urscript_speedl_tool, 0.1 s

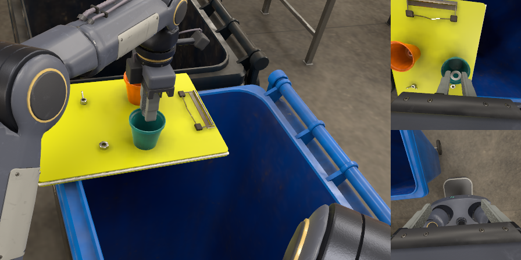R 115 426 117, 0 100 0, 36 0 -93, 110. L 0 597 687, 0 100 0, 35 0 -94, 23. Camera 1698, 10 68 73, 99 -15 0

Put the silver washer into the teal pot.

speedl(in_tool([0.000, 0.000, 0.000, 0.00, 0.00, 0.00]), a=5) # right
rq_move(0) # right
speedl(in_tool([0.003, 0.001, 0.086, 0.00, 0.00, 0.00]), a=5) # left
rq_move(254) # left
